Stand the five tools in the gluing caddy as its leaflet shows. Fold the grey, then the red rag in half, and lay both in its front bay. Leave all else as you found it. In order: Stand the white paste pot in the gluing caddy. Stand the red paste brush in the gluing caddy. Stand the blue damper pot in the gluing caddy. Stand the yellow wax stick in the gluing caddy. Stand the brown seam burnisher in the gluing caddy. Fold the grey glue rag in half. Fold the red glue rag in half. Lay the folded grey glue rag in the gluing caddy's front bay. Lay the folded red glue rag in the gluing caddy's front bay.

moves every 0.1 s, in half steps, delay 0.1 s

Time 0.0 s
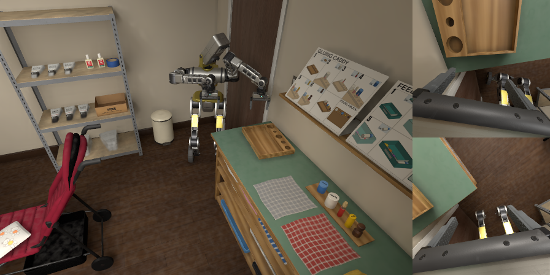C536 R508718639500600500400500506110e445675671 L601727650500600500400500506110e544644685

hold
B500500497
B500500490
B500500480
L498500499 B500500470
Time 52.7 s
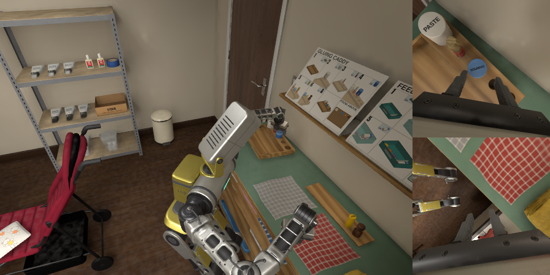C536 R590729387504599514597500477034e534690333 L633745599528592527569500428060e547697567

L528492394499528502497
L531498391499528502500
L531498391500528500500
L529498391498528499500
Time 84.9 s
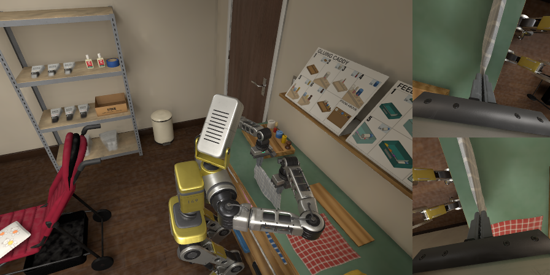C536 R592736458497600509595500532002e598692382 L576737507501600500405501468002e538697567

R421484512 L419484511502498501500
R435488509e501482524 L433488509
R463494506e499486513 L463494506e475494513
L488498502499500502500
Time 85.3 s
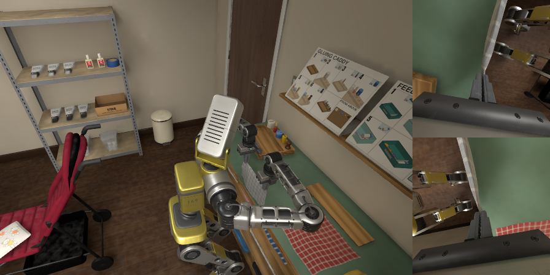C536 R577733461498600509594499533002e598689388 L560733510501600501406501467002e528696573

R500498500
hold
hold
R521522507501500503500 L521522507499500502500
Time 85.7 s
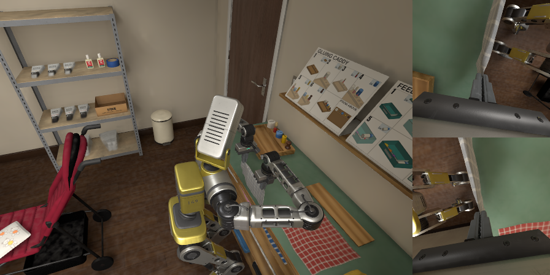C536 R574733461497600509594500533002e598688388 L557733510500600500406500467002e526695573

R544542514 L542542514
R560546521498500504500 L560546521498500504500
R566538524498500504500 L568538525498500504500
R568536525498500506500 L570536525498500506500
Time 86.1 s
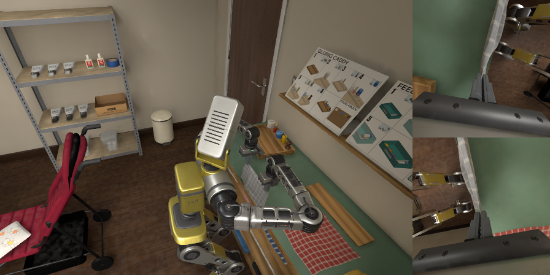C536 R580738463495599509594502533002e599693388 L563739512499600500406499467002e528699573

R568538525499500506500 L568536525498500506500
R562542522498500506500 L562540522498500506500
R557546520498500504500 L557546520498500504500
R555546519498500504500 L555548519498500504500
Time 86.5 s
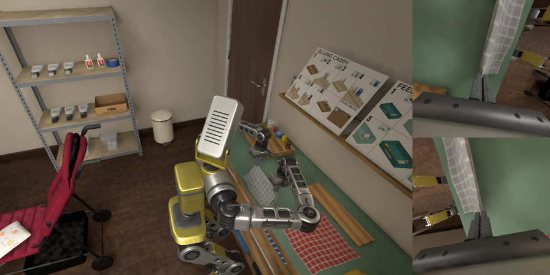C536 R596748469490599507594507533002e599699393 L579748518493600498406493467002e533703570

R555548519498500506500e500518530 L555548519498500506500e524512484
R552550520498500506500 L554548521498500506500
R552548520500500504500 L552548520498500506500
R549544517500500504500 L549546517498500504500
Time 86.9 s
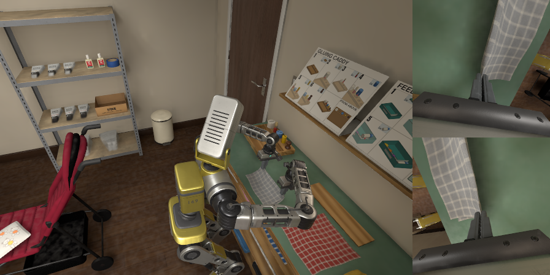C536 R608758473486599505594512533002e599703400 L591759522489599496406488467002e538707567

R544538514498500504500 L544538514498500504500
R527524509 L525522508
L507506503
L500500500
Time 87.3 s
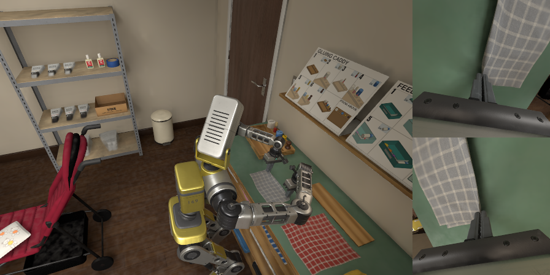C536 R617766476482598505593515533002e598708407 L600767525485599495407484467002e544710562

hold
R500500500499500502511 L500500500500500500511
hold
R499500502500500500500
